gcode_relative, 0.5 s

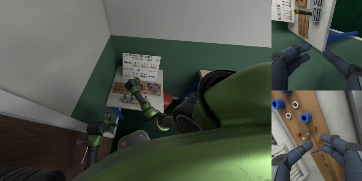R 564 -237 119, 16 -19 -97, -63 73 -25, 15, tips 0 -17 145, 12 16 147, -12 16 146. L 350 93 193, 67 -33 -66, -60 29 -75, 26, tips 0 22 145, 12 -21 147, -12 -21 147. Base. Head -22 60. Camera 94 -25 924, 46 -19 -86, -38 -92 0

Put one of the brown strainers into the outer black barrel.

T1 G91 G1 X12.1 Y-16.3 Z-40.2 A7.7 B5.6 C-9.3 S15.7
T2 G91 G1 X0.4 Y-0.4 Z-0.1 A0.0 B0.0 C0.0 S26.0
